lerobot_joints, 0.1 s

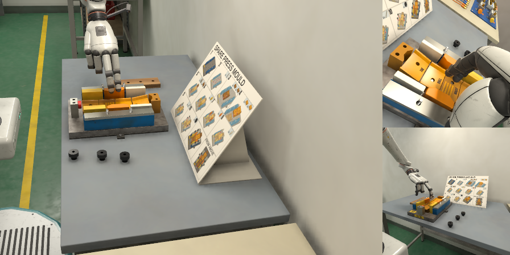R joints -29 9 111 -63 95 104, 513 95 115, 8 0 -100, 0 -100 0, 136, tips 22 -15 175, 33 148 177, 9 148 178, -14 57 94, -30 55 84. Torso joints 468. Base. Camera 409 -1281 750, 24 82 -52, 97 -25 6
{"j1.pos": -29.1, "j2.pos": 8.9, "j3.pos": 110.6, "j4.pos": -63.3, "j5.pos": 95.0, "j6.pos": 104.3, "grip.pos": 100, "thumb_x.pos": 21.7, "thumb_y.pos": -15.0, "thumb_z.pos": 175.4, "index_x.pos": 33.2, "index_y.pos": 148.0, "index_z.pos": 177.2, "middle_x.pos": 9.2, "middle_y.pos": 148.3, "middle_z.pos": 178.0, "ring_x.pos": -14.3, "ring_y.pos": 57.2, "ring_z.pos": 93.8, "little_x.pos": -29.9, "little_y.pos": 55.4, "little_z.pos": 84.1, "t1.pos": 468.4, "forward.pos": 0.0, "left.pos": 0.0, "turn_left.pos": 0.0}

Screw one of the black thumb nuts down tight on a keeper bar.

{"j1.pos": -26.4, "j2.pos": 6.5, "j3.pos": 111.7, "j4.pos": -63.9, "j5.pos": 94.7, "j6.pos": 101.8, "grip.pos": 87, "thumb_x.pos": 21.7, "thumb_y.pos": -2.4, "thumb_z.pos": 176.6, "index_x.pos": 33.6, "index_y.pos": 135.5, "index_z.pos": 178.4, "middle_x.pos": 9.1, "middle_y.pos": 135.7, "middle_z.pos": 178.0, "ring_x.pos": -14.3, "ring_y.pos": 57.1, "ring_z.pos": 93.8, "little_x.pos": -30.2, "little_y.pos": 55.8, "little_z.pos": 83.8, "t1.pos": 468.4, "forward.pos": 0.1, "left.pos": 0.1, "turn_left.pos": 0.0}
